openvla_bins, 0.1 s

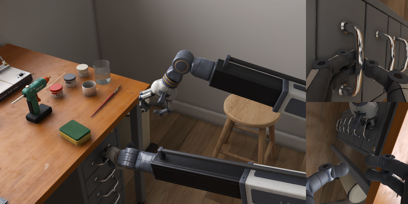R -11 34 1293, -45 67 58, -88 -44 -18, 22, tips 0 -20 129, 12 19 131, -12 19 130. L -186 224 1414, -47 12 87, 58 79 20, 0, tips 0 8 144, 12 -2 145, -12 0 143. Camera 1570, -2 -80 -60

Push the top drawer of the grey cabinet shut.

128 128 128 128 128 128 45 128 128 128 128 128 128 128 128 128 128 127 128 128 128 128 1 128 130 128 128 127 128 128 126 128
